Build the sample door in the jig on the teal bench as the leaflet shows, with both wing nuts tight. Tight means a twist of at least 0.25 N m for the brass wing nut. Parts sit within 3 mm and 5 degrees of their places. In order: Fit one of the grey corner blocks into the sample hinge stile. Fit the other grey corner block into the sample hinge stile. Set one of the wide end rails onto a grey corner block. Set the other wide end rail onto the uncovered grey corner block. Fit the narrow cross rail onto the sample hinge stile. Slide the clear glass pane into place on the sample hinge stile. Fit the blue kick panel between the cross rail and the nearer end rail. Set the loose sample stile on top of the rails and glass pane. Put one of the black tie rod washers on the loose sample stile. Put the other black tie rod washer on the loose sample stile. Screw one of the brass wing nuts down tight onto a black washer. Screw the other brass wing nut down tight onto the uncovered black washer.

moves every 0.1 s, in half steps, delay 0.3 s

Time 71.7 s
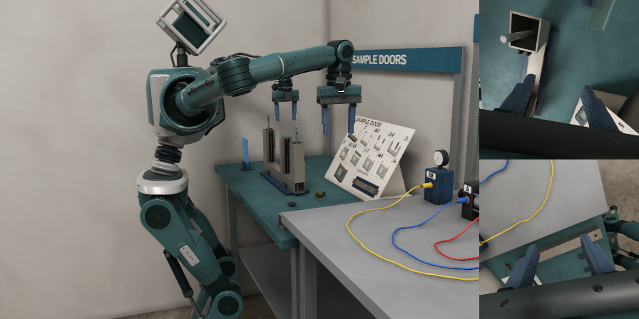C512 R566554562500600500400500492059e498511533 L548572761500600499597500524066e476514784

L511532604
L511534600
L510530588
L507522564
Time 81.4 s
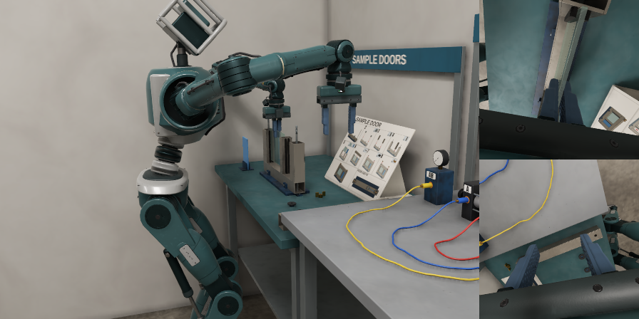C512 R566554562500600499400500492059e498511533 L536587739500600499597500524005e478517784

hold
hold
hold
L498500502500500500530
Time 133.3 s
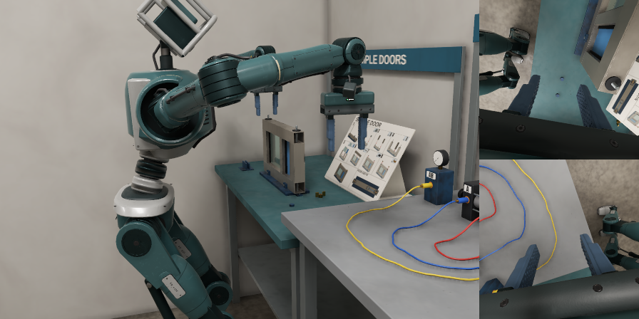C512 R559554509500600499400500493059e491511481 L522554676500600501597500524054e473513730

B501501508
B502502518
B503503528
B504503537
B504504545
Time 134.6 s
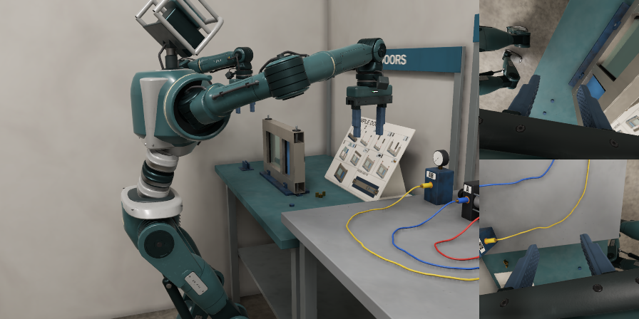C512 R585554554500600499407500464059e528511507 L500554703500600501586500552054e437513740

B508509584
B508509583
B508508581
B507507579
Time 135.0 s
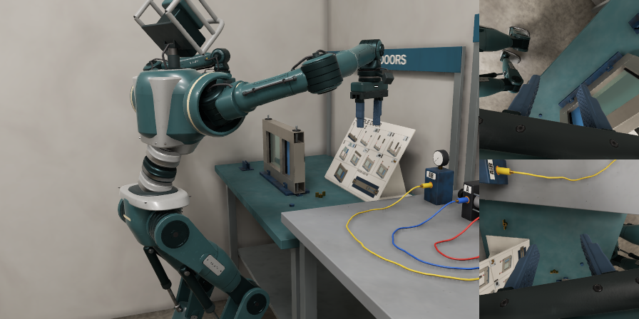C512 R595554595500600499418499442059e551511535 L477554718500600500571500571054e407513740

B507507574
B507507568
B507507563
B505506555
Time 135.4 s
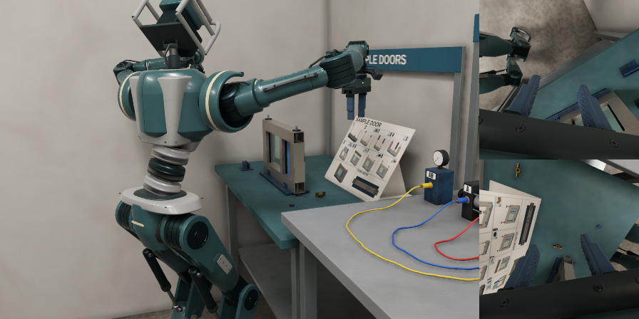C512 R595554632500600499432499426059e567511568 L454554728500600500554500584054e378513733

B504505548
B504503539
B503502530
B502502521
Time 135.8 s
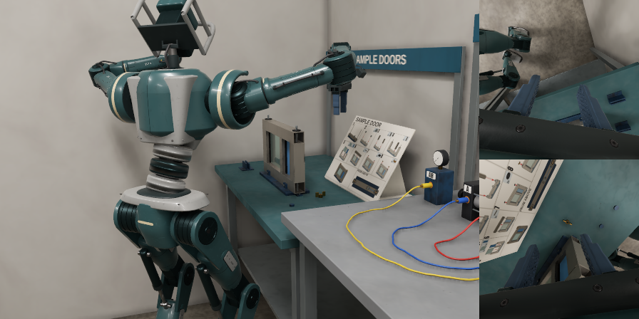C512 R589554665500600499448499415059e573511596 L432554732500600500537500593054e357513722

B501501512
hold
hold
hold
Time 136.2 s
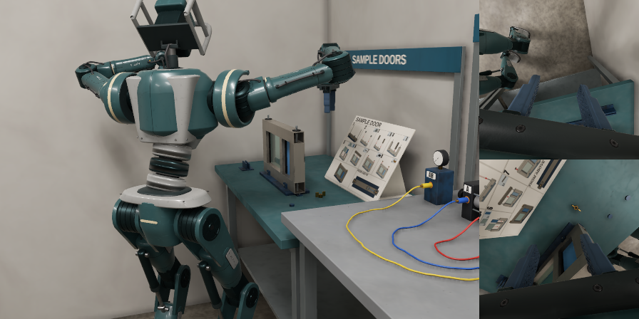C512 R583554683500600499458499409059e574511610 L419554732499600500526500597054e348513716

hold
hold
R483508475500510500507
R467520450500522500500
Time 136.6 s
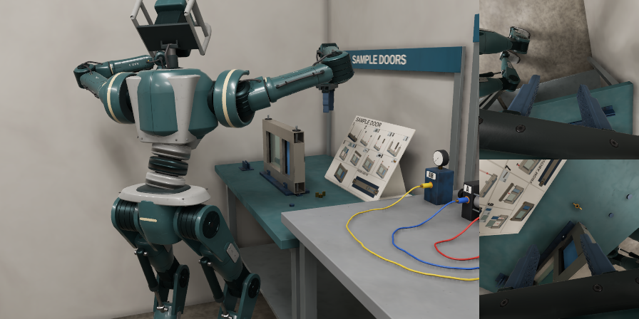C512 R582554684500600499458500409059e574511611 L418554732499600500525500597054e347513715

R467554448500532500500
R476588464500536500500
R483612477500536500500
R488614484500536500500
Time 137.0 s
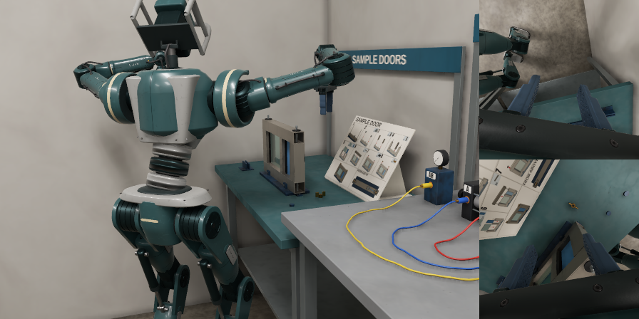C512 R579556679500600500452500412066e575513605 L418554732499600500525500597054e347513715

R491614486500536500500e501522487
R494612489500536500500
R494610491500536500500
R492614489500536500500
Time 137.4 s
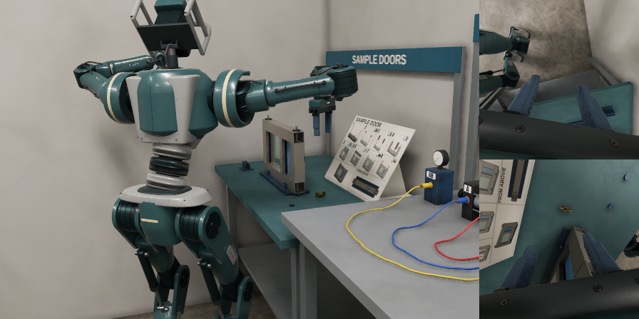C512 R575577673501600499431500428066e576522599 L418554732499600500525500597054e347513715

R492608491502536500500
R494598491502532500500
R496576493500524500500e502526512 Le500500500
R497550495500516500500e503526505
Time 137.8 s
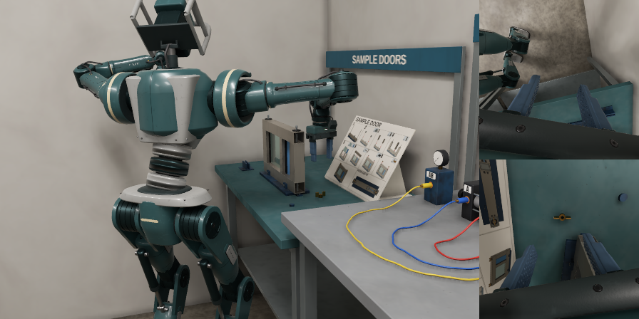C512 R573601671501600499414500448066e576526599 L418554732499600500525500597054e347513715

R498524498
hold
R500500502502500500500
hold
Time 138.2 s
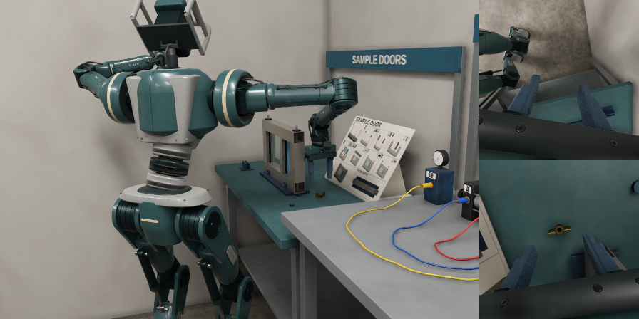C512 R572618669501600499406500465066e577531602 L418554732499600500525500597054e347513715

hold
R500520500
R500540500
R500548498
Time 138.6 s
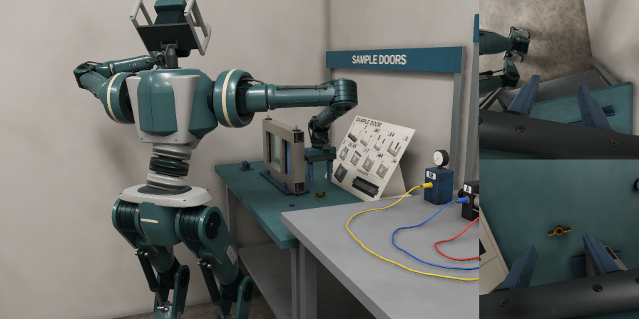C512 R572619669501600499406501466066e577531602 L418554732499600500525500597054e347513715

R500542500
R500538500
R500538500
R500528498
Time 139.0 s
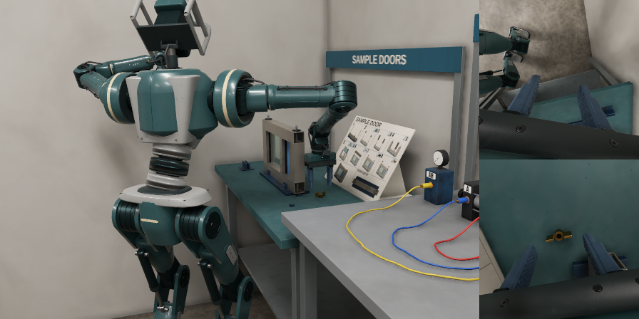C512 R572625669501600499406501466066e577533605 L418554732499600500525500597054e347513715

R500518500
R500508500
hold
hold
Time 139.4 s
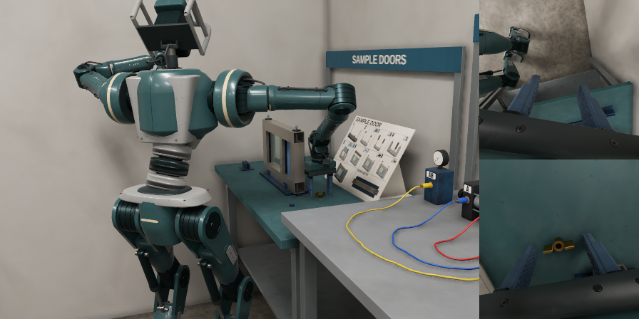C512 R572633669501600499406501466066e577535608 L418554732499600500525500597054e347513715

hold
R500500500500500500466
hold
hold
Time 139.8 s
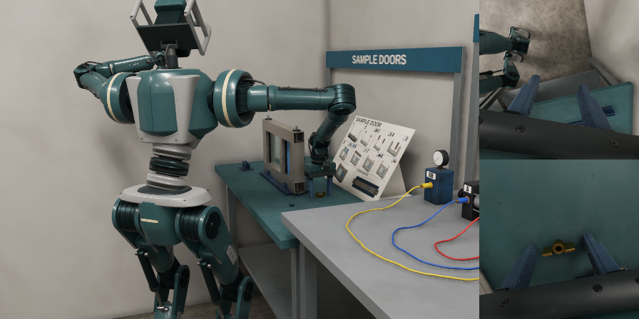C512 R572634669501600499406501466066e577536608 L418554732499600500525500597054e347513715

hold
hold
hold
R500484500
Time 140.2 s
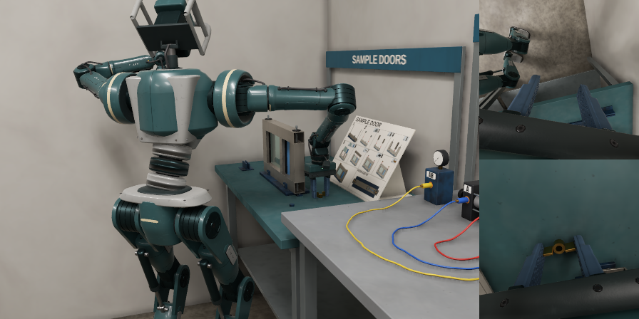C512 R572634669501600499406501466042e577536608 L418554732499600500525500597054e347513715

R500454500
R500424502
R500406502
R500396500
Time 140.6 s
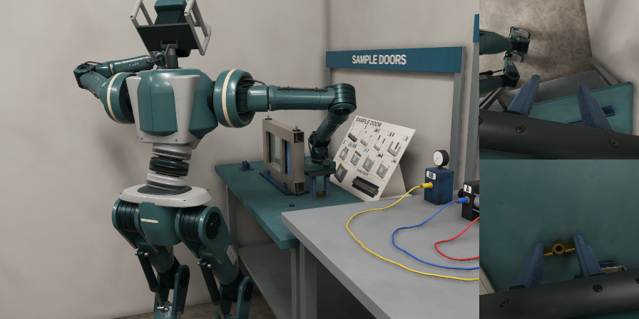C512 R572631669501600500406501466041e577535608 L418554732499600500525500597054e347513715

R500392500e495476468
R500394500e495476475
R500396500
R500398500498504500500
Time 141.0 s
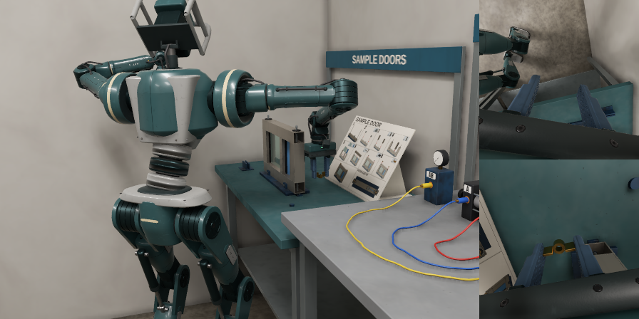C512 R572611669501600500406501466041e577531600 L418554732499600500525500597054e347513715

R500396500500510500500
R498400500500518500500
R494406501500528500500
R489412504498536500500
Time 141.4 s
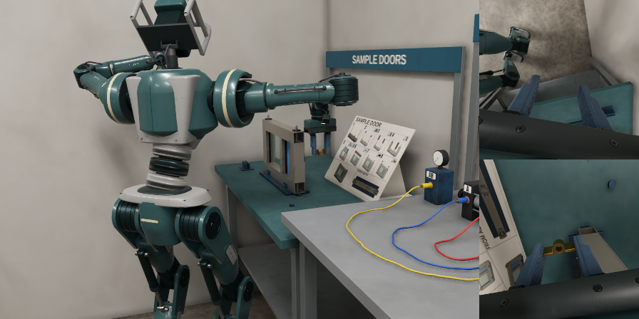C512 R572589670501600500405501468041e576528595 L418554732499600500525500597054e347513715

R479416506498538500500
R464428512500536500500
R444444516500536500500e499466527
R430466519500534500500
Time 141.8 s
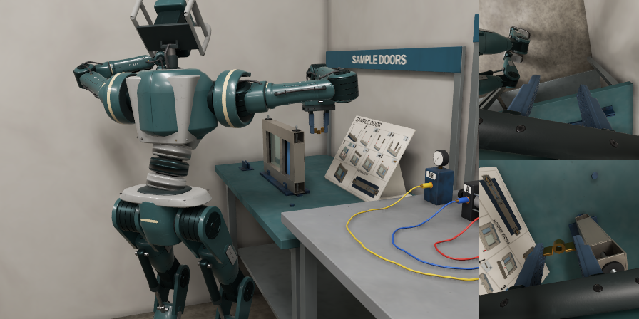C512 R570570670501600500401501489041e575524595 L418554732499600500525500597054e347513715

R429486521500532502500
R440498517500526502500
R457500511500520502500
R475500507500512500500
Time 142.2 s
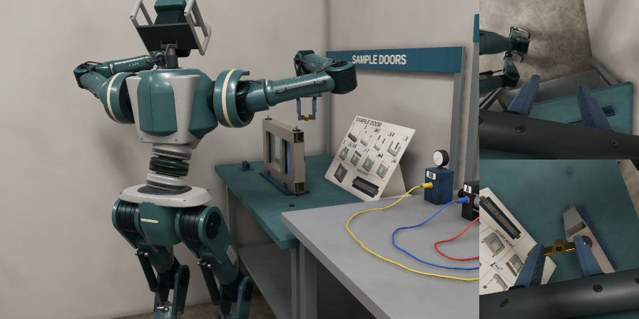C512 R558559674501600500401501514041e575518601 L418554732499600500525500597054e347513715

R488502502
hold
hold
hold
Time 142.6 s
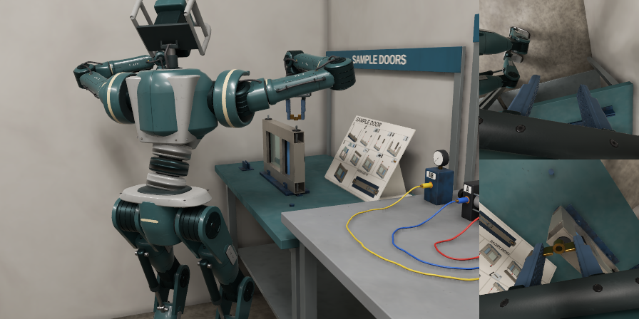C512 R550559676501600500404501526041e575516606 L418554732499600500525500597054e347513715

R504504518
R507508533
R507514533
R506518521
R504520509
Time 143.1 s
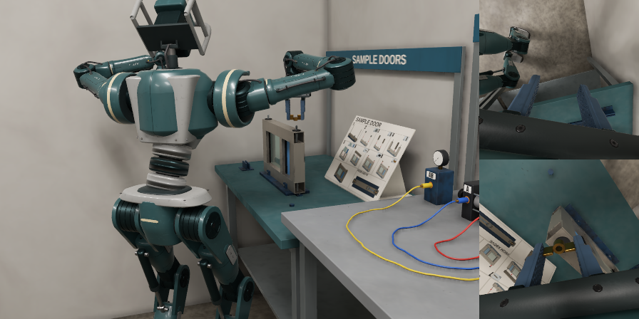C512 R550560677501600500404501527041e575515607 L418554732499600500525500597054e347513715

R500518502
R500516500
R500514500
R500508500
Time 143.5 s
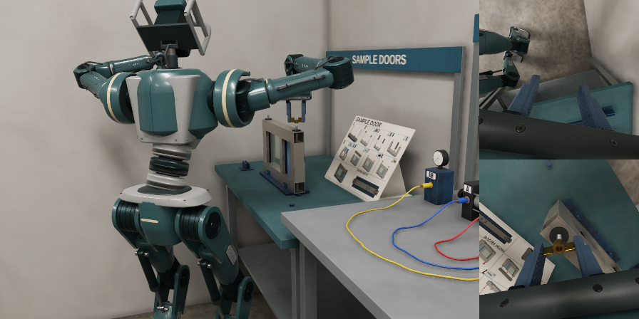C512 R552563682501600500404501527041e575515611 L418554732499600500525500597054e347513715

hold
hold
R500504500
R500510500
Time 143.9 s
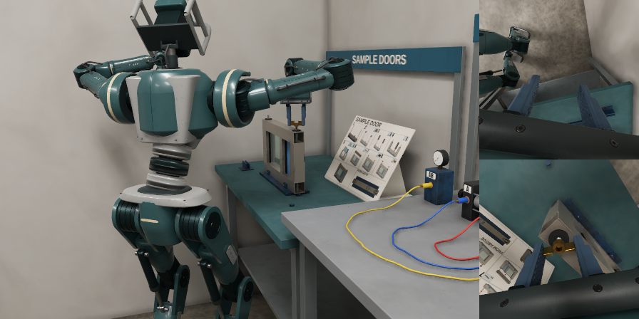C512 R552566682501600500404501526041e576516611 L418554732499600500525500597054e347513715

R500512500
R500508500500502502500
R500504500500514502500
R500502500500532500500
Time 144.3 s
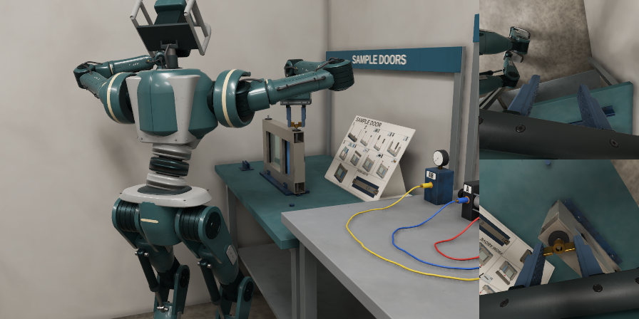C512 R552568682501600500404501526041e576517611 L418554732499600500525500597054e347513715

R500502500500558500500e498492500
R500502500500582500500
R500502500500598500500
R500502500500604502500
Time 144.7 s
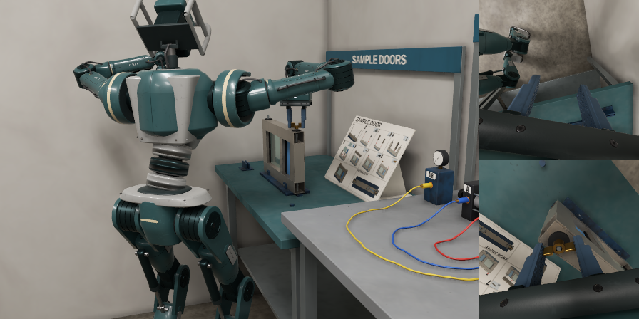C512 R552568682500600500407500537041e576517611 L418554732499600500525500597054e347513715

R500502500500608500500e500494498
R500502500500606500500
R500502500500600500500
R500502500500588500500
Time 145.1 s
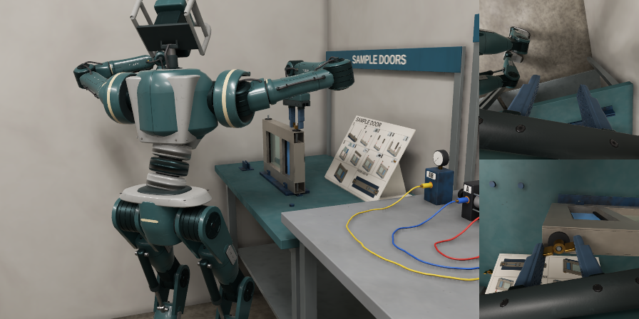C512 R552568682500600500458500591041e576516611 L418554732499600500525500597054e347513715

R500502500500554500500
hold
hold
hold
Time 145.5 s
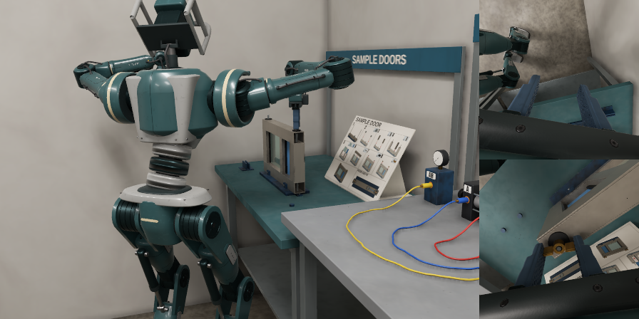C512 R552568682500600500523500597041e575515611 L418554732499600500525500597054e347513715

R500502500500500500529
hold
hold
hold
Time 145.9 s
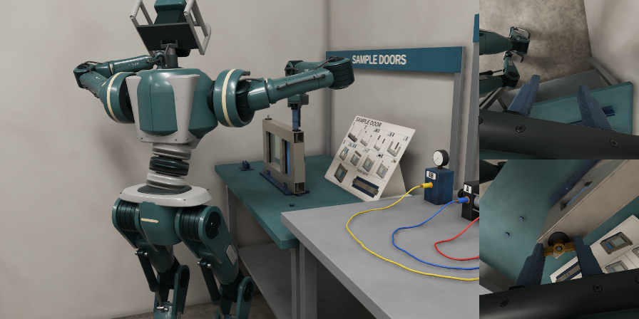C512 R552568682500600500527500596041e575515611 L418554732499600500525500597054e347513715

hold
hold
R489496498
R470492492e498490500
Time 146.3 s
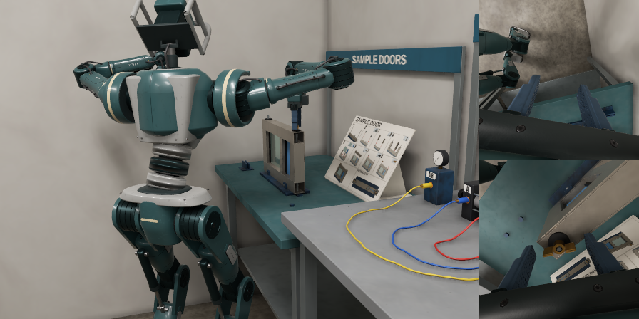C512 R552569682500600500527500596070e575515611 L418554732499600500525500597054e347513715

R464492485502498500500e496488499
R479494478500496500500
R508498478500488500500
R536500484500480500500
R549500488500474500500
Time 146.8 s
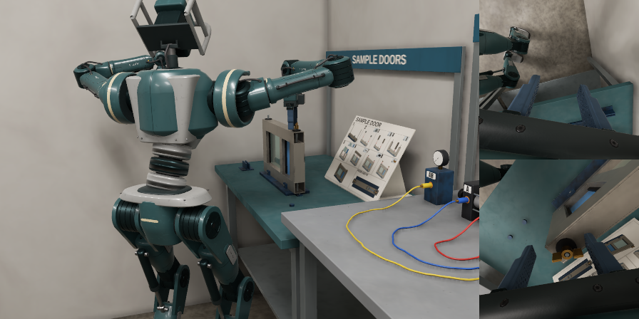C512 R548568681500600500527500596070e575514611 L418554732499600500525500597054e347513715

R554500485500474500500
R544500475500474500500
R526500460500474500500
R503500454500472498500
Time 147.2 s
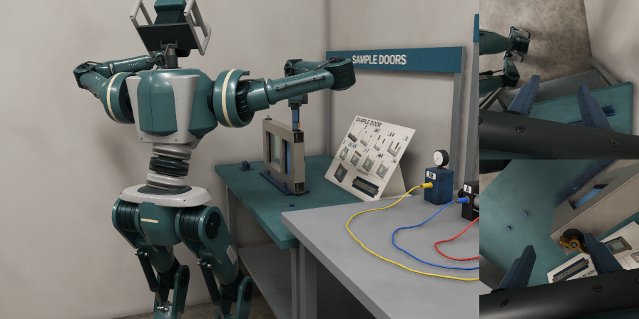C512 R552567677500600500514500599070e575516605 L418554732499600500525500597054e347513715

R478502462500468498500
R461502481500466498500
R455500501498466500500
R461500520498466500500
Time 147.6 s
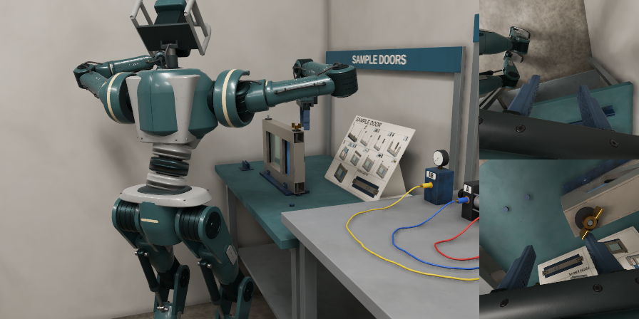C512 R558567670500600501494499600070e575521597 L418554732499600500525500597054e347513715

R478500539500470500500
R502500547500472500500e500476541
R524500544500474502500
R540500537500474500500
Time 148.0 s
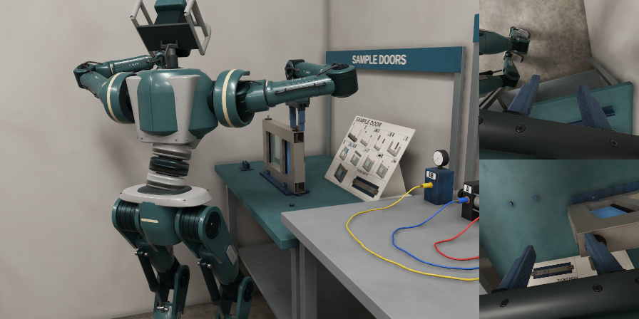C512 R550567669501600500470500595070e576520599 L418554732499600500525500597054e347513715

R549500529502474500500
R553502518502474500500
R551502498502476500500
R538500476500474500500
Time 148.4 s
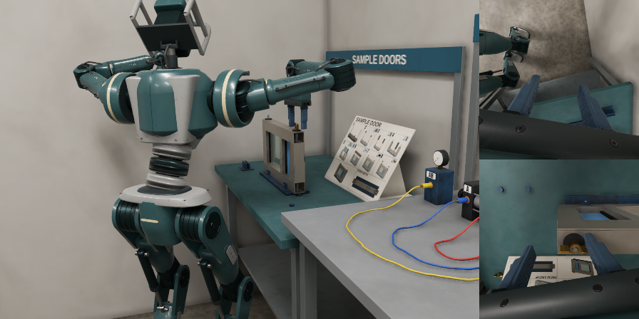C512 R552567676500600499454501589070e576517606 L418554732499600500525500597054e347513715

R522500461500472498500
R501500455500468498500
R479500457500464500500
R463500477500464500500
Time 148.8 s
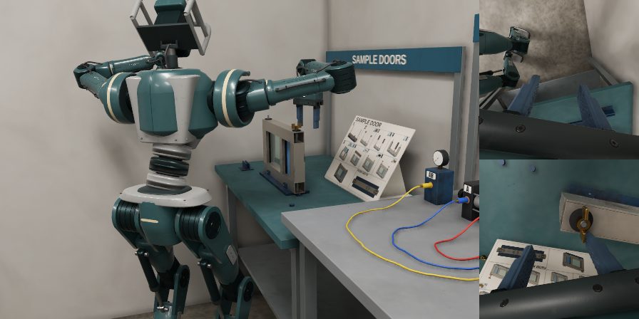C512 R563568678500600500436500577070e576519604 L418554732499600500525500597054e347513715

R456500503500468500500
R463500528498470500500
R476502544498472500500
R495500552500474502500e500476547
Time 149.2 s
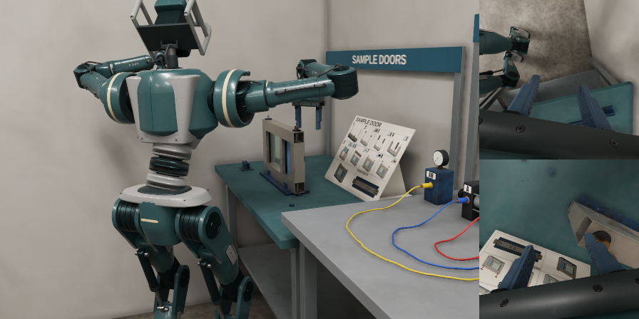C512 R560568670500600500419500559070e575522597 L418554732499600500525500597054e347513715

R509500553500474502500
R522500548502474500500
R535500540502474500500
R544500524502474500500
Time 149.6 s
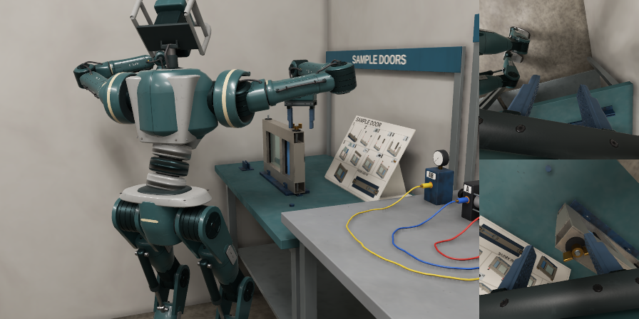C512 R555568678500600499409500541070e576518606 L418554732499600500525500597054e347513715

R547500502500474500500
R541500479500470500500
R524502460502466500500
R499502455502466498500
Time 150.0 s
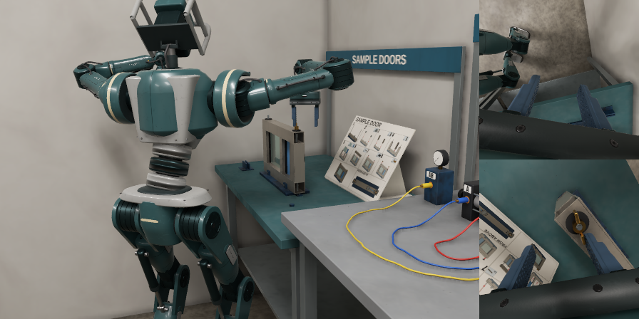C512 R562568685500600500403500523070e576516612 L418554732499600500525500597054e347513715

R476500462500468498500
R459500482498470500500
R454500505498472500500
R456500525498472500500
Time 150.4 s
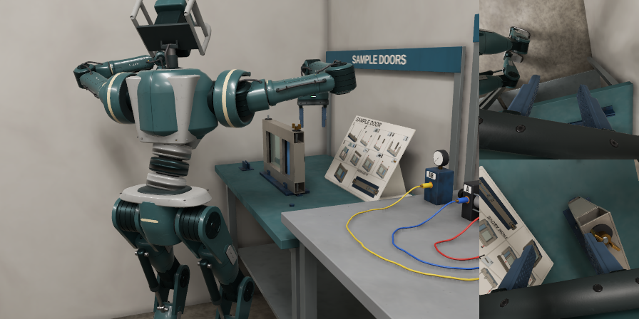C512 R566568679500600500400500500070e576519605 L418554732499600500525500597054e347513715

R468500541500472500500e497478546
R482500551500474502500
R491500555500474502500
R505502552500474500500
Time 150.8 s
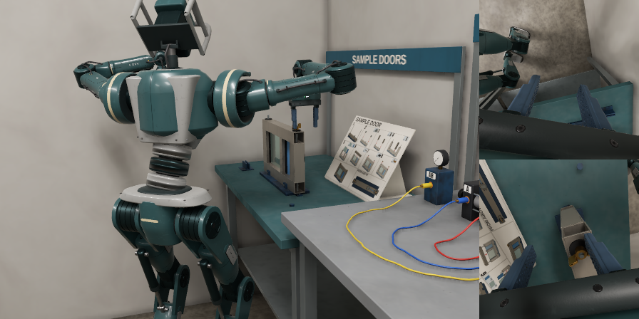C512 R558568679501600499402501479070e576519607 L418554732499600500525500597054e347513715

R525502542500474500500
R539500522502472500500
R544500497502470500500
R538500476500472500500
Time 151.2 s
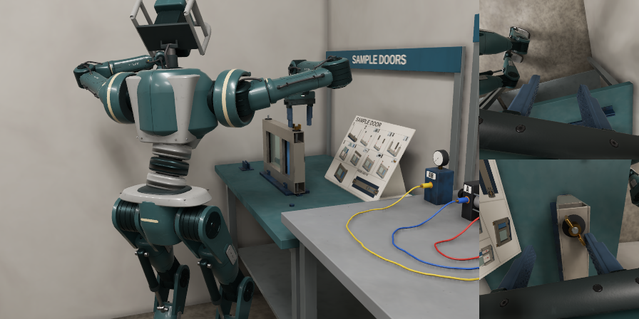C512 R556568689500600499407500462070e575515618 L418554732499600500525500597054e347513715

R527500464500478500500
R510500459500484498500
R487502458
R467502468500498500500
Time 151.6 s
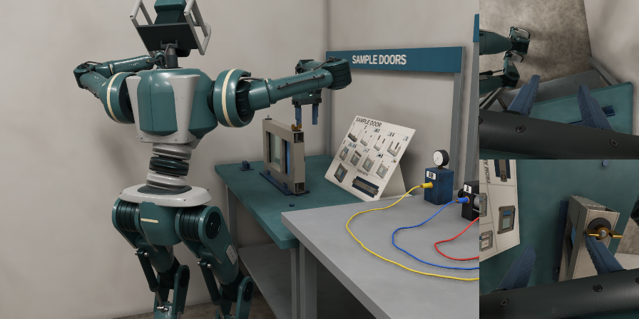C512 R564568691500600499418500442070e575517617 L418554732499600500525500597054e347513715

R457500489
R462500502
R478500503
hold
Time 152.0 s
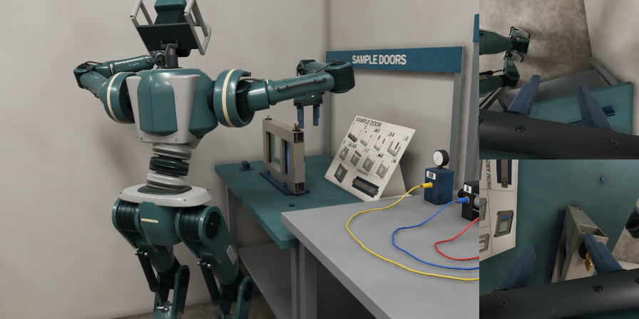C512 R563568684501600500423501437069e576519609 L418554732499600500525500597054e347513715

R498500500
hold
R497500496e499496496
R493500485e499496486
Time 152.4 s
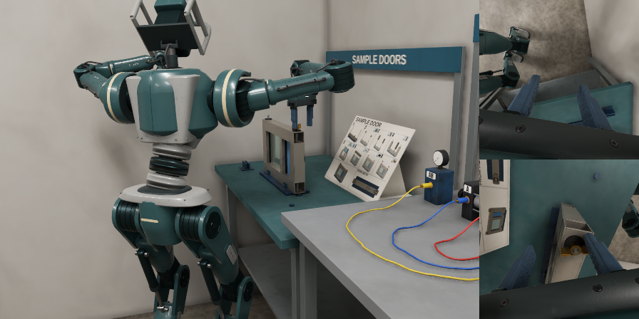C512 R557568683501600500423500436070e576518611 L418554732499600500525500597054e347513715

R486500482500504500500
R480502492500510500500
R478502504500512500500
R479502508500510500500
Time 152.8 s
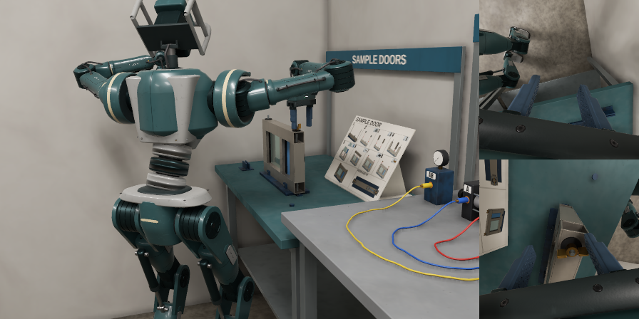C512 R556568681500600500423500437070e576518610 L418554732499600500525500597054e347513715

R487502507500508500500
hold
R500500500
hold
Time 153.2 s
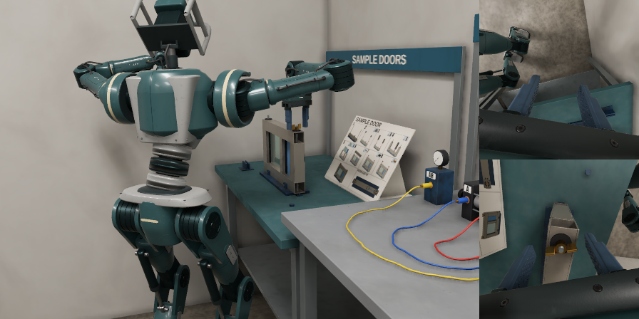C512 R552569682501600500418500443070e576517611 L418554732499600500525500597054e347513715

hold
R500500500500500500460
hold
hold
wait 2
